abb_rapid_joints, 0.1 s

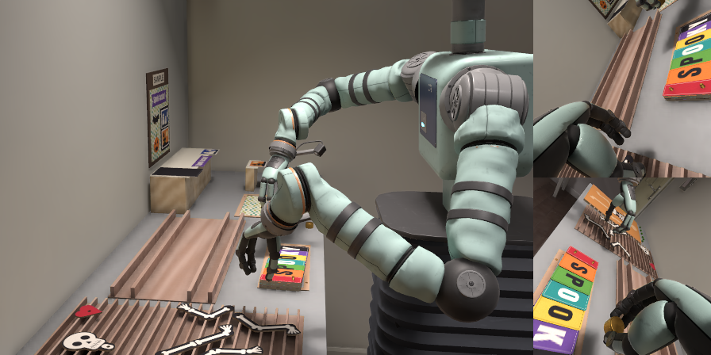R joints 64 56 -72 120 74 -57 37, 406 -68 115, 0 -1 -100, 49 87 -1, 13, tips 13 27 104, 20 54 105, 5 52 104. L joints 9 35 -4 123 76 -96 18, 407 237 85, 1 0 -100, -79 62 -1, 32, tips 13 -17 104, 20 -62 105, 6 -62 105. Torso joints 282. Base. Camera 317 1202 505, 8 -97 -25, -100 -9 2
T_ROB_R: MoveAbsJ [63.7,56.0,-71.7,120.1,74.2,-56.5,37.0], vmax, fine, tool0;
T_ROB_R: g_MoveTo 13.2;
T_ROB_R: Set_thumb [13.1,27.2,103.6];
T_ROB_R: Set_index [20.1,53.6,105.3];
T_ROB_R: Set_middle [5.0,52.5,104.2];
T_ROB_L: MoveAbsJ [8.8,34.9,-4.3,122.7,76.2,-96.4,18.4], vmax, fine, tool0;
T_ROB_L: g_MoveTo 32.3;
T_ROB_L: Set_thumb [12.9,-17.0,104.4];
T_ROB_L: Set_index [19.7,-61.6,105.2];
T_ROB_L: Set_middle [5.5,-62.2,105.3];
Set_torso [282.1];
Set_base [0.0,0.0,0.0];

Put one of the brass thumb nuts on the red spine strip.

T_ROB_R: MoveAbsJ [68.5,47.1,-73.9,112.9,82.5,-54.9,23.5], vmax, fine, tool0;
T_ROB_R: g_MoveTo 0.0;
T_ROB_R: Set_thumb [14.1,35.8,100.9];
T_ROB_R: Set_index [19.0,46.9,103.4];
T_ROB_R: Set_middle [5.0,49.5,103.2];
T_ROB_L: MoveAbsJ [8.7,34.9,-4.2,122.7,76.3,-96.3,18.4], vmax, fine, tool0;
T_ROB_L: Set_thumb [12.9,-17.1,104.5];
T_ROB_L: Set_index [19.7,-61.6,105.3];
T_ROB_L: Set_middle [5.5,-62.2,105.1];
Set_base [-0.1,-0.1,0.0];
